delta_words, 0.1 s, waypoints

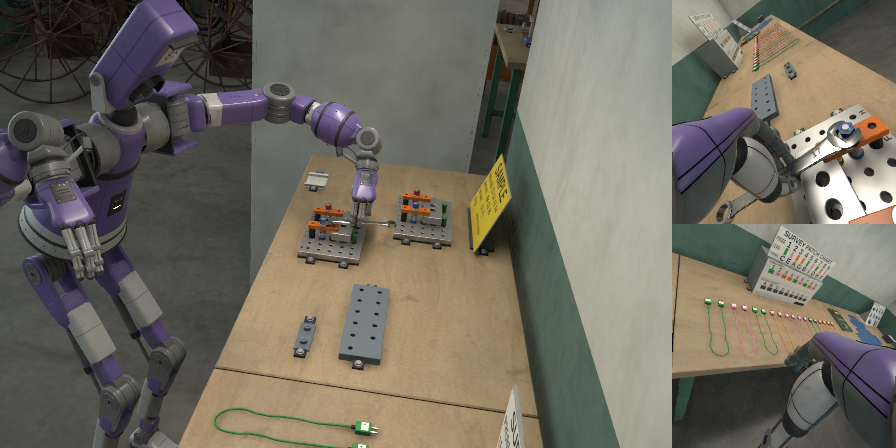R -402 636 988, 0 100 0, 64 0 -77, 96, tips 15 -12 123, 21 106 124, 4 106 125, -13 107 122. L 118 869 1608, -3 100 -2, 2 2 100, 13, tips 15 -33 124, 24 -61 125, 6 -61 125, -11 -43 55. Base. Camera 954, 3 48 88, 100 -7 0

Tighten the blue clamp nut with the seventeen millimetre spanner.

R up 1t500500500 L left 2 up 1 near 9 cw 5 close 12t500483494i499509497m499508497r500500500 B500500500
